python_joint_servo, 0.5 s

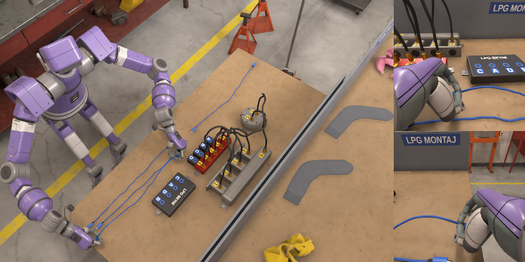R joints 55 54 -24 71 82 -48 14, 600 -387 42, 14 53 -84, 97 -25 1, 0, tips 17 37 106, 20 53 108, 7 45 62, -10 44 56. L joints 71 41 -59 98 36 -50 79, 599 94 41, 12 -53 -84, -97 -22 0, 0, tips 17 -39 105, 19 -53 108, 6 -45 62, -10 -43 55. Torso joints 443. Base. Camera 1274 -490 1639, -36 41 -84, 77 64 -3
right.servo_j([0.965, 0.949, -0.411, 1.244, 1.424, -0.833, 0.250])
right.gripper.move(0.000)
right.move_thumb(0.017, 0.037, 0.106)
right.move_index(0.020, 0.053, 0.108)
right.move_middle(0.007, 0.045, 0.062)
right.move_ring(-0.010, 0.044, 0.056)
left.servo_j([1.241, 0.718, -1.028, 1.702, 0.625, -0.872, 1.375])
left.gripper.move(0.000)
left.move_thumb(0.017, -0.039, 0.105)
left.move_index(0.019, -0.053, 0.108)
left.move_middle(0.006, -0.045, 0.062)
left.move_ring(-0.010, -0.043, 0.055)
torso.move(0.443)
base.move(0.000, 0.000, 0.000)

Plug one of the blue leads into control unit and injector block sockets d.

right.servo_j([0.963, 0.848, -0.432, 1.340, 1.386, -0.739, 0.470])
right.move_thumb(0.019, 0.048, 0.101)
right.move_index(0.021, 0.043, 0.102)
right.move_ring(-0.010, 0.044, 0.055)
left.servo_j([1.189, 0.719, -0.926, 1.649, 0.627, -0.733, 1.480])
left.move_thumb(0.021, -0.058, 0.092)
left.move_index(0.024, -0.033, 0.093)
left.move_middle(0.006, -0.045, 0.063)
left.move_ring(-0.010, -0.043, 0.056)
